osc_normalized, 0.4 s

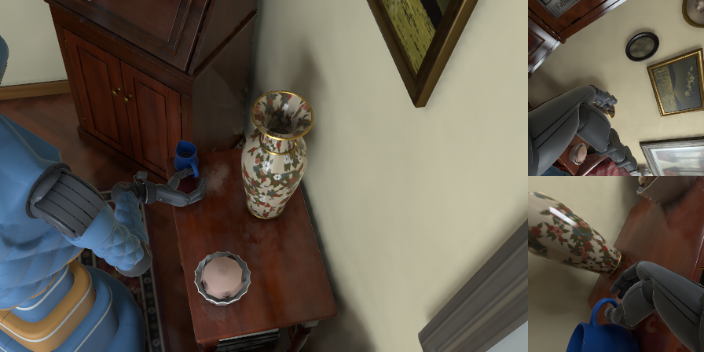R 482 -239 55, 99 -10 -6, -12 -94 -32, 28, tips 17 25 123, 26 69 125, 6 69 124, -15 70 121. L 401 52 682, -31 -94 15, -87 34 36, 96, tips 17 13 122, 29 -106 123, 6 -107 125, -18 -107 121. Camera -323 -804 1609, 50 22 -84, 53 -84 10

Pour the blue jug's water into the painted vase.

[0.008, 0.010, -0.001, 0.000, 0.000, 0.000, 0.72, -0.001, 0.052, 0.006, -0.007, -0.062, 0.005, 0.000, -0.050, 0.005, 0.010, -0.055, 0.000, 0.000, 0.000, 0.000, 0.000, 0.000, 0.000, -1.00, 0.000, 0.000, 0.000, 0.000, 0.000, 0.000, 0.000, 0.000, 0.000, 0.000, 0.000, 0.000]
